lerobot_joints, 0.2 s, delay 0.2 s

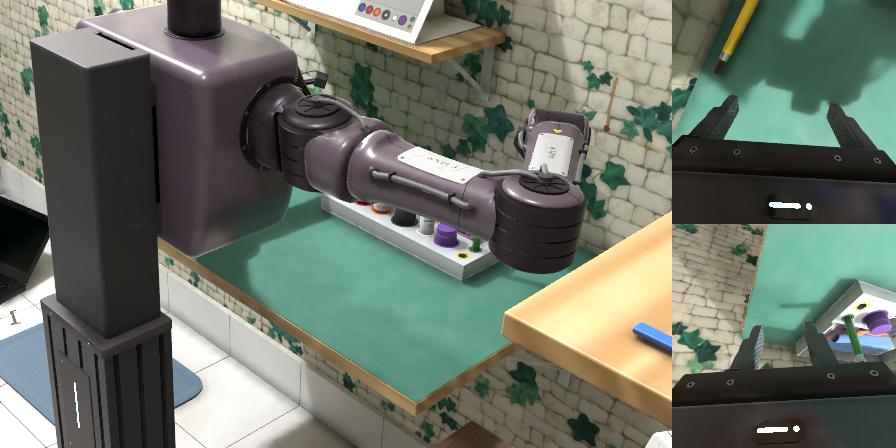R joints 99 87 -101 120 -57 -5 97, 484 -322 121, 46 21 -86, -42 91 0, 47. L joints 25 1 10 92 57 -101 51, 583 320 51, 39 -15 -91, -84 -47 -28, 103. Torso joints 699. Base. Camera -694 -990 852, 64 61 -48, 71 -71 5
{"right_j1.pos": 98.6, "right_j2.pos": 87.3, "right_j3.pos": -101.3, "right_j4.pos": 120.3, "right_j5.pos": -57.2, "right_j6.pos": -5.4, "right_j7.pos": 96.5, "right_grip.pos": 43, "left_j1.pos": 25.4, "left_j2.pos": 0.7, "left_j3.pos": 10.2, "left_j4.pos": 91.9, "left_j5.pos": 57.4, "left_j6.pos": -100.6, "left_j7.pos": 50.8, "left_grip.pos": 93, "t1.pos": 699.2, "forward.pos": 0.0, "left.pos": 0.0, "turn_left.pos": 0.0}

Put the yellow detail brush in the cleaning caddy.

{"right_j1.pos": 98.6, "right_j2.pos": 87.4, "right_j3.pos": -101.3, "right_j4.pos": 120.4, "right_j5.pos": -57.1, "right_j6.pos": -5.4, "right_j7.pos": 96.5, "right_grip.pos": 43, "left_j1.pos": 37.2, "left_j2.pos": 0.0, "left_j3.pos": 18.5, "left_j4.pos": 74.5, "left_j5.pos": 49.4, "left_j6.pos": -105.9, "left_j7.pos": 44.2, "left_grip.pos": 97, "t1.pos": 699.2, "forward.pos": 0.0, "left.pos": 0.0, "turn_left.pos": 0.0}
